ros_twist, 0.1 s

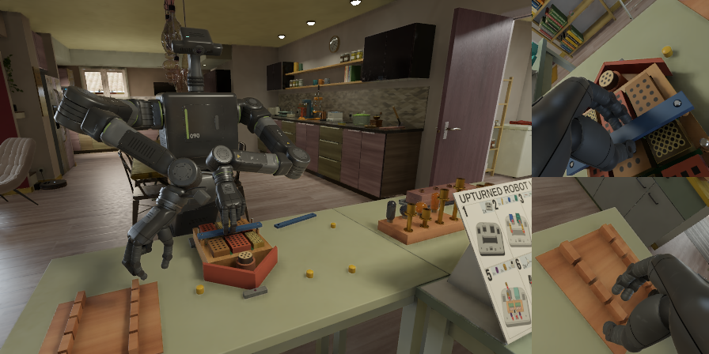R 528 -283 102, -1 0 -100, 24 -97 0, 35, tips 15 22 124, 24 72 125, 7 72 125, -10 40 66, -21 39 60. L 396 -54 90, 1 -1 -100, -100 8 -1, 18, tips 15 -28 124, 24 -60 126, 6 -61 125, -10 -42 56, -22 -42 51. Base. Camera 1147 -336 462, -84 47 -26, 49 87 -1

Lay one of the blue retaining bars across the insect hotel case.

right_twist: {linear: {x: 0.000, y: 0.000, z: 0.000}, angular: {x: 0.00, y: 0.00, z: 0.00}}
right_gripper: {position: 0.035}
right_thumb: {thumb_x: 0.000, thumb_y: 0.000, thumb_z: 0.000}
right_index: {index_x: 0.000, index_y: 0.000, index_z: 0.000}
right_middle: {middle_x: 0.000, middle_y: 0.000, middle_z: 0.000}
right_ring: {ring_x: 0.000, ring_y: 0.000, ring_z: 0.000}
right_little: {little_x: 0.000, little_y: 0.000, little_z: 0.000}
left_twist: {linear: {x: -0.002, y: 0.000, z: -0.023}, angular: {x: 0.00, y: 0.00, z: 0.00}}
left_gripper: {position: 0.003}
left_thumb: {thumb_x: 0.000, thumb_y: 0.000, thumb_z: 0.000}
left_index: {index_x: 0.000, index_y: 0.000, index_z: 0.000}
left_middle: {middle_x: 0.000, middle_y: 0.000, middle_z: 0.000}
left_ring: {ring_x: 0.000, ring_y: 0.000, ring_z: 0.000}
left_little: {little_x: 0.000, little_y: 0.000, little_z: 0.000}
cmd_vel: {linear: {x: 0.000, y: 0.000}, angular: {z: 0.00}}
